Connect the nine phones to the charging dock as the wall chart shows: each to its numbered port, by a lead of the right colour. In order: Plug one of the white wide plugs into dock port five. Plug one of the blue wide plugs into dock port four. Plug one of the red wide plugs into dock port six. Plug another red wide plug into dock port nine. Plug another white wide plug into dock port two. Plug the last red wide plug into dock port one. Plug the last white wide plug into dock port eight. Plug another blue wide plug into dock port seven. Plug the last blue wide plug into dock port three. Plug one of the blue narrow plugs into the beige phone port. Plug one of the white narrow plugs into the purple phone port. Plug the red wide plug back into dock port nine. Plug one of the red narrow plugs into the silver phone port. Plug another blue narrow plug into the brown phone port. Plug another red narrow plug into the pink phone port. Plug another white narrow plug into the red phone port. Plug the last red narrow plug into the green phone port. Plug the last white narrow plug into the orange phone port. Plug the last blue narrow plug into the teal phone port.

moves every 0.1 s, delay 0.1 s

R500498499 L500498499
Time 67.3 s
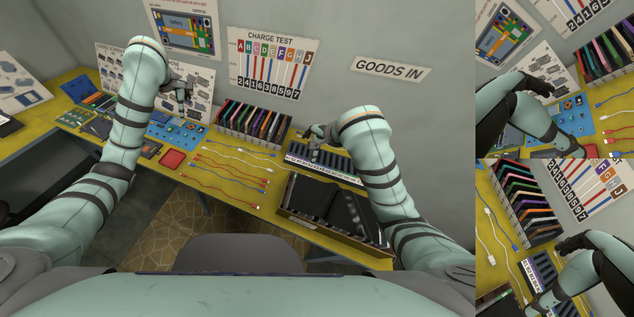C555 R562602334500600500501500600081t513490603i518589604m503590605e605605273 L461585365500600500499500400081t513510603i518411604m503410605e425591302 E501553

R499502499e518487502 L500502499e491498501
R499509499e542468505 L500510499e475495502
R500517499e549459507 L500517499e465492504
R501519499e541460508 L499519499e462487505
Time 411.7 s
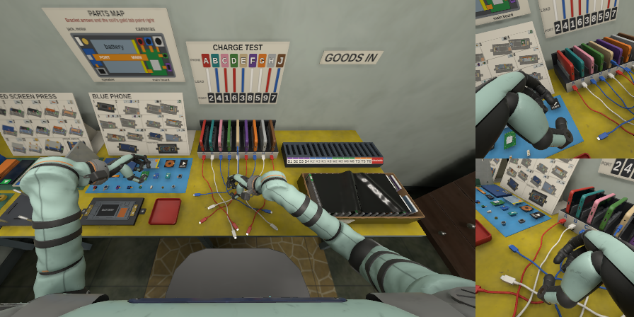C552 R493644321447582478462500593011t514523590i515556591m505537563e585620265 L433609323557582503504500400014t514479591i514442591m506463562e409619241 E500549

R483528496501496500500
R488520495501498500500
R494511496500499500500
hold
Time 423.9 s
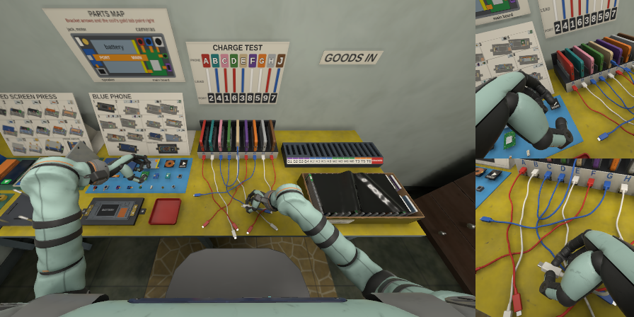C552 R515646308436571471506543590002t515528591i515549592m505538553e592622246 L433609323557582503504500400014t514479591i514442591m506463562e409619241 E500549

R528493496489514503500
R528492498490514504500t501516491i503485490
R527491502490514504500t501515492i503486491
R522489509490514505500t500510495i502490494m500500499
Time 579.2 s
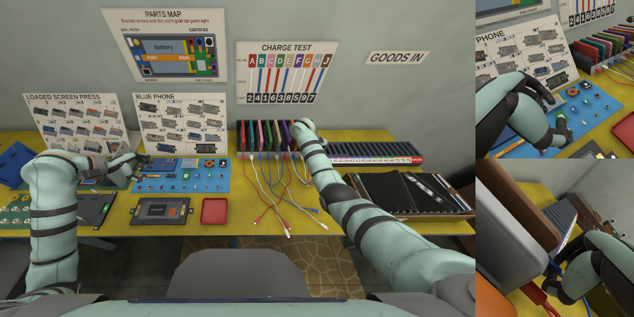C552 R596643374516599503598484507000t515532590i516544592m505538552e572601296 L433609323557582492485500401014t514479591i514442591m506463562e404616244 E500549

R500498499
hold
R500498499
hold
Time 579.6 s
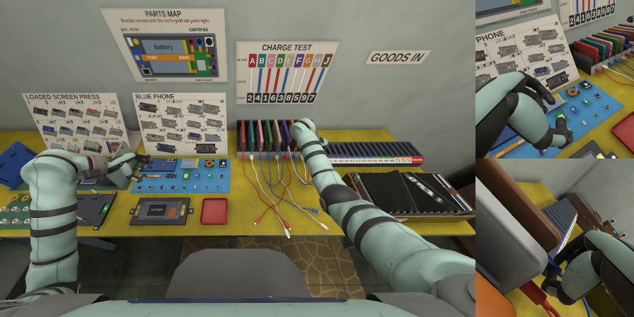C552 R596642373516599503598484507000t515532590i516544592m505538552e572602295 L433609323557582492485500401014t514479591i514442591m506463562e404616244 E500549

hold
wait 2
R500498499
R500497499
hold
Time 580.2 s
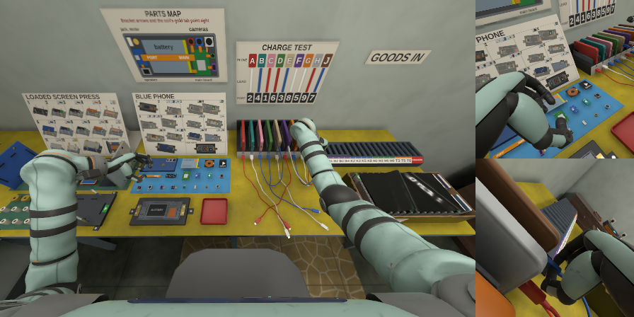C552 R596642373516599503598484507000t516532590i516544592m505538552e572602294 L433609323557582492485500401014t514479591i514442591m506463562e404616244 E500549

Rt504521486i506479480
Rt505523484i507477478
R500497500
R500498501
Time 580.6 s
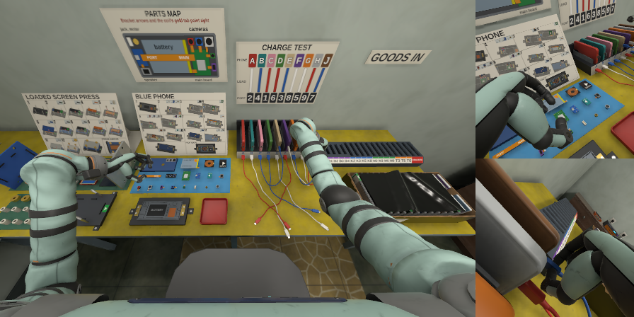C552 R596642373516599503598484507000t516531590i516544592m505538552e572602294 L433609323557582492485500401014t514479591i514442591m506463562e404616244 E500549

hold
R500498502
R500499502
R500499502
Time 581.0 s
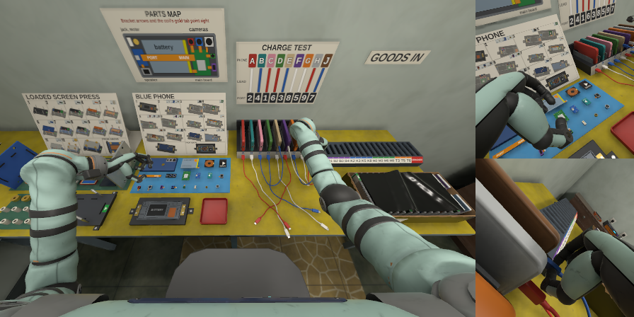C552 R596642373516599503598484507000t516532590i516544592m505538552e572601295 L433609323557582492485500401014t514479591i514442591m506463562e404616244 E500549

hold
hold
hold
hold
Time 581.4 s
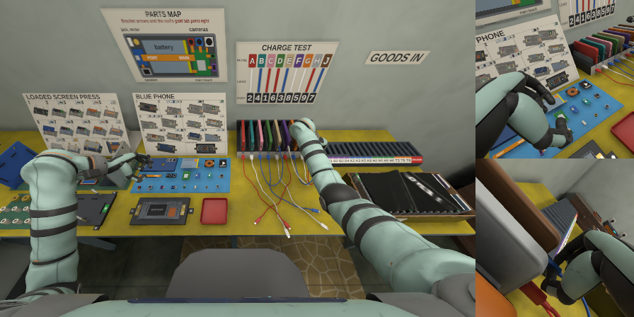C552 R596642374516599503598484507000t515532590i516544592m505538552e572601296 L433609323557582492485500401014t514479591i514442591m506463562e404616244 E500549

hold
hold
hold
hold
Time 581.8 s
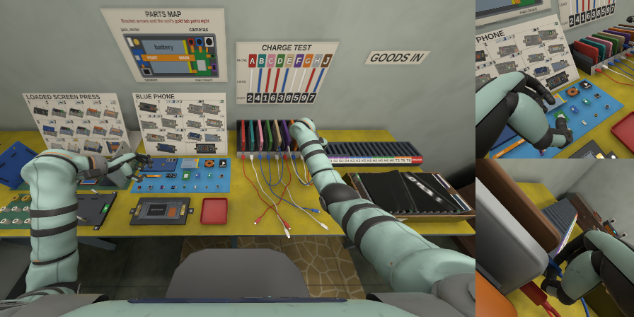C552 R596642374516599503598484507000t515532590i516544592m505538552e572601296 L433609323557582492485500401014t514479591i514442591m506463562e404616245 E500549

R499498502503500500500
R499498501506500500500
R500498501507500500500
R500499502506500500500
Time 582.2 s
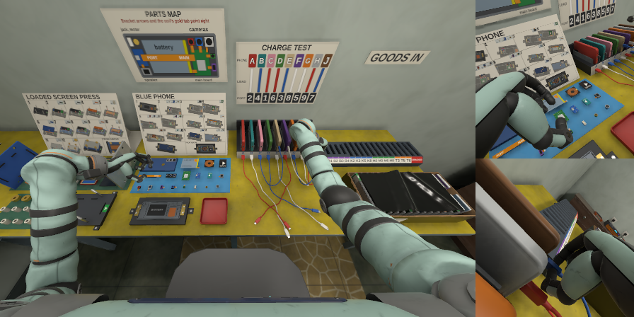C552 R596643374516598509598483506000t516532590i516544592m505538552e573604293 L433609323557582492485500401014t514479591i514442591m506463562e404616244 E500549

R500498502507500500500
R499498502507500500500
R499498502506502500500
R500498503505503501500
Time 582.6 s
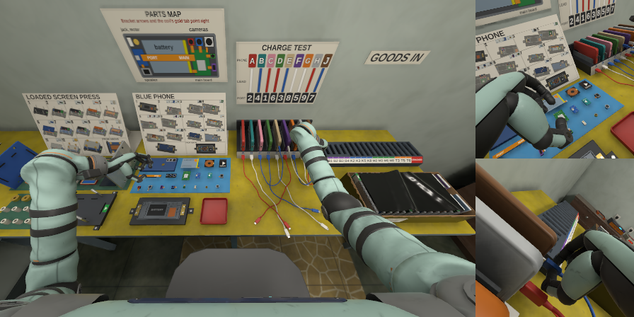C552 R596643374517597518598482504000t515532590i516544592m505538552e573606291 L433609323557582492485500401014t514479591i514442591m506463562e404616245 E500549

R500497503503503501500
hold
R499497502
hold
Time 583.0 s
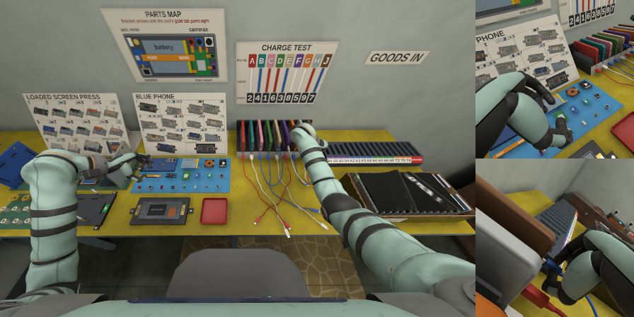C552 R596643375516596521599483500000t514532590i516544592m505538552e573606291 L433609323557582492485500401014t514479591i514442591m506463562e404616245 E500549

hold
R499497502501502500500
R498496502502504500500
R497496502502504500500
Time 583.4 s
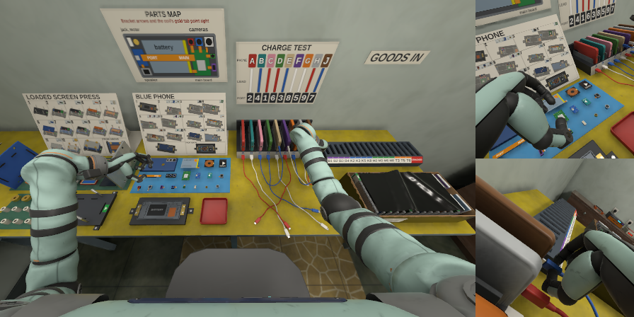C552 R596643374517596522599483497000t514532590i516544592m505538552e572606291 L433609323557582492485500401014t514479591i514442591m506463562e404616245 E500549

R497496502503504500500
R498496503503504500500
R498496503502503500500
R498497504502502500500
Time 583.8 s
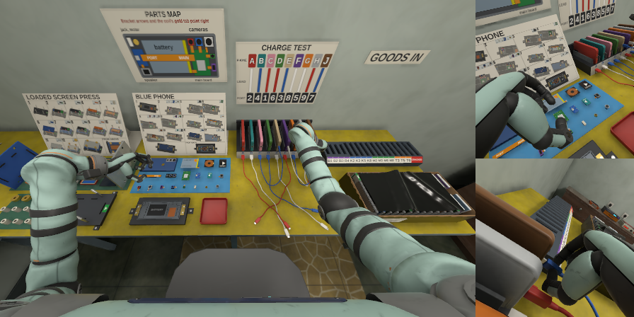C552 R596642375518595524598483492000t514532590i516544592m505538552e571606291 L433609323557582492485500401014t514479591i514442591m506463562e404616245 E500549

R499497504502502500500
R499497504
hold
hold
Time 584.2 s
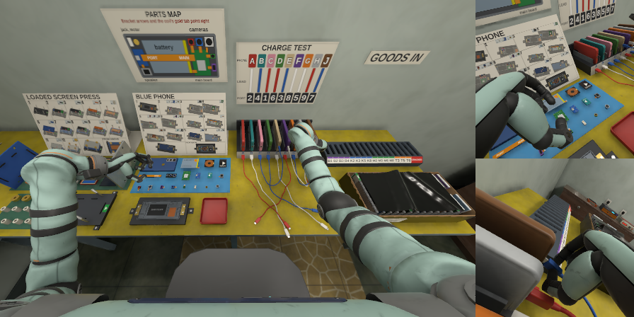C552 R596642375519595526598484489000t514532589i516544592m505538552e571605292 L433609323557582492485500401014t514479591i514442591m506463562e404616245 E500549

hold
R499497503499500500500
R499496502497500500500
R499496502496500500500
R499496502496500500500
R499496501497500500500
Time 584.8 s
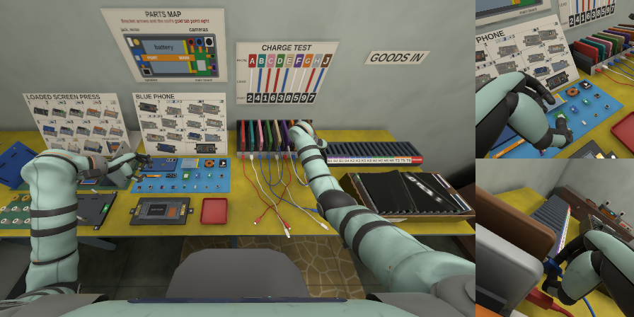C552 R596642375519596522598483490000t514532589i516544592m505538552e570604293 L433609323557582492485500401014t514479591i514442591m506463562e404616245 E500549

R499497501498500500500
hold
hold
hold
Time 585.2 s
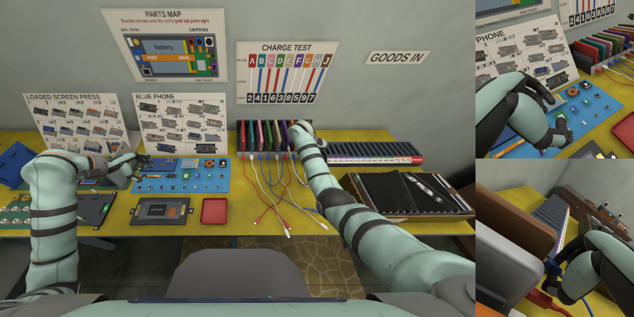C552 R596642375519596520598483490000t515532589i516544592m505538552e570604293 L433609323557582492485500401014t514479591i514442591m506463562e404616244 E500549

R499497501498500500500t507520489i506479481
R499498501497500500500t506516492i505482484
R500498501496500500500t505513494i504484487
R500498502496500500500t505511495i504486488
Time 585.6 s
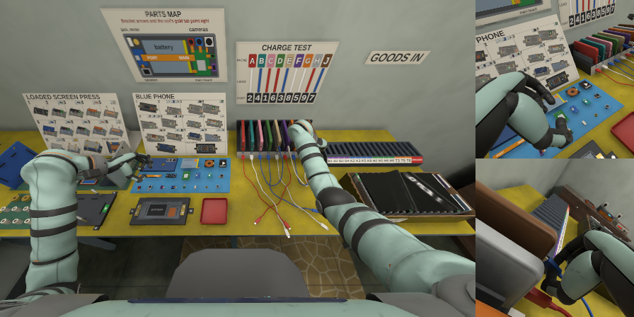C552 R595642374519597517598483491000t516531590i516544592m505538552e569603294 L433609323557582492485500401014t514479591i514442591m506463562e404616244 E500549

R500498502496500500500t504510496i503487490
R500498502495500500500i503488490
R500498502495500500500t504509496i503488491
R500498502495500500500t503509497i503489492
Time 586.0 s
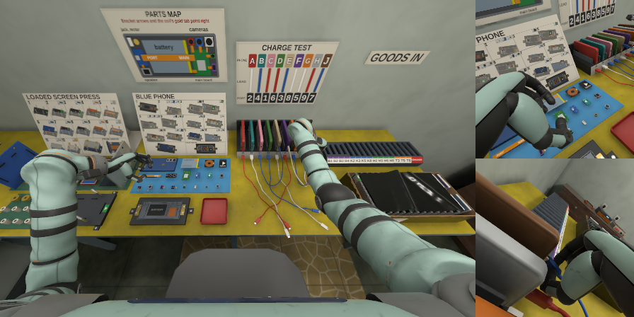C552 R595642374519598512598482492000t516531590i516544592m505538552e569601296 L433609323557582492485500401014t514479591i514442591m506463562e404616244 E500549

Rt503508497
hold
hold
Ri503490492
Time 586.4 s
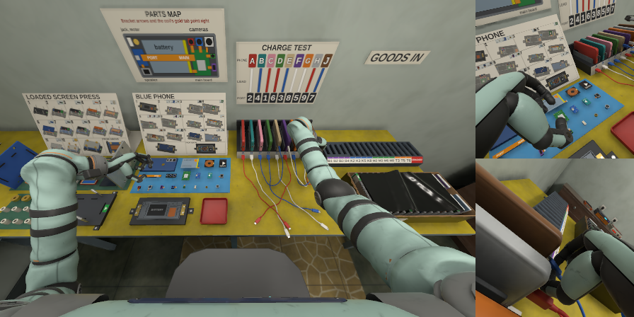C552 R596642374519598508598482492000t516530590i516545592m505538552e568599298 L433609323557582492485500401014t514479591i514442591m506463562e404616244 E500549

R500498501t502507497i502490493
Rt502506498i502491494
R500498500
Ri502492494
R501498500
R501498499t502505498i502492495
hold
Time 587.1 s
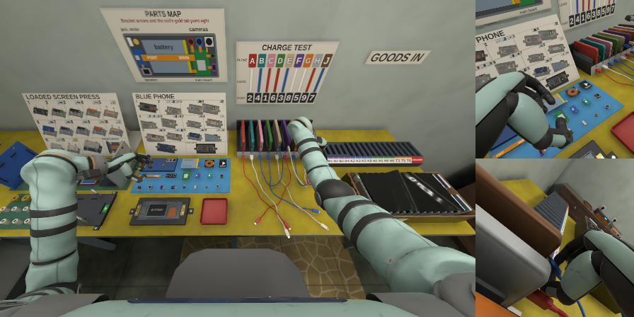C552 R596642374519598508598482493000t516530590i516545592m505538552e569599297 L433609323557582492485500401014t514479591i514442591m506463562e404616244 E500549

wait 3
Rt501504499i501493496
Ri501494496
R501498499t501503499i501495497
Rm500499501
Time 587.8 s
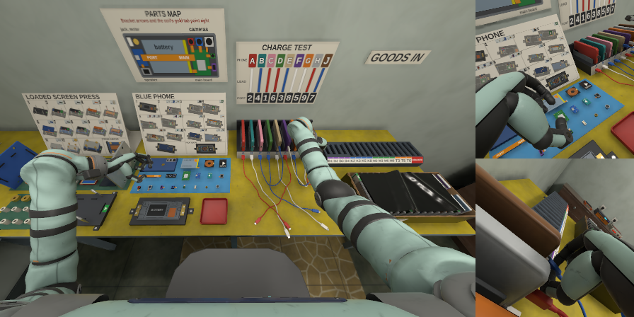C552 R596642374519598508598482493000t516530591i516545592m505538552e568599297 L433609323557582492485500401014t514479591i514442591m506463562e404616244 E500549

hold
Rm500499502
Ri501496497
Rt500503499m500500502
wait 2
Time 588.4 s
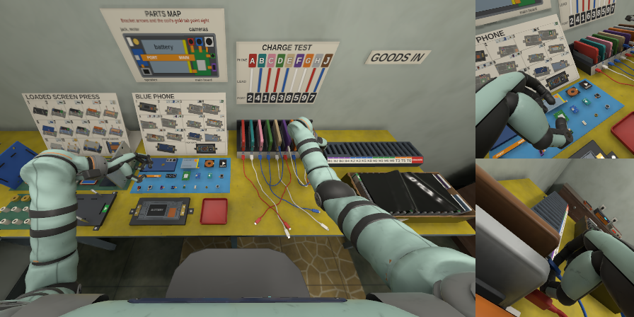C552 R596642374519598508598482492000t515529591i516545592m506537554e569599297 L433609323557582492485500401014t514479591i514442591m506463562e404616244 E500549

R501497499498500500500i501496498m500500501
R501497499497500500500t501502499m500500501
R501498499497500500500m500500502
R501498499497500500500
